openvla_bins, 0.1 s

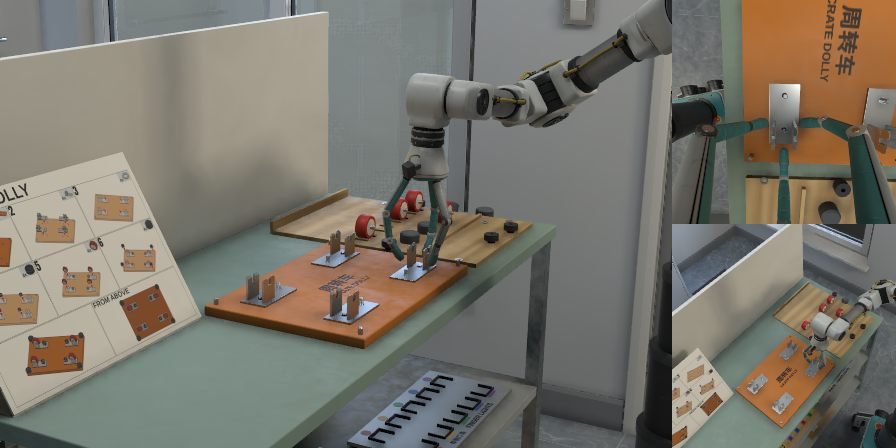R 153 56 1965, -5 97 23, -56 -22 80, 53, tips 0 -34 200, 29 17 199, -27 15 199. Base. Camera 636, 0 -96 -27

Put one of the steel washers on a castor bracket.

129 117 127 128 127 128 79 128 128 128 128 128 128 128 128 128 128 128 128
